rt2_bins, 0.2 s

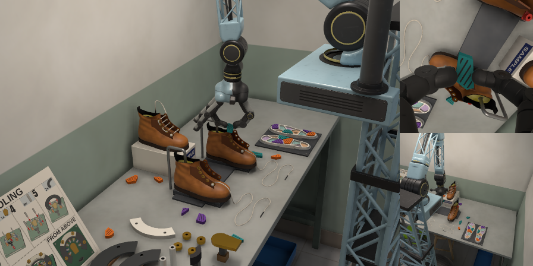R 424 61 224, 5 3 -100, 87 48 5, 17, tips 0 -23 158, 30 112 167, 0 17 160, -30 117 163. Camera -323 1329 945, 51 -74 -45, -83 -55 -3

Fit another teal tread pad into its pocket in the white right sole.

0 143 93 128 127 128 46 251 128 128 128 128 128 128 128 128 128 128 128 128
